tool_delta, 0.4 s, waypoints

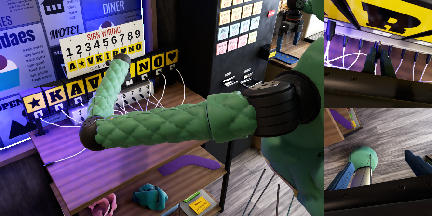R 595 563 1324, 0 100 0, 85 0 53, 110. L -254 783 1307, -25 91 34, 81 0 59, 12. Base. Camera 928, -1 57 82, 100 2 0

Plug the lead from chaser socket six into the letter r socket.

R500500500 L506499504500501500488 B500500500
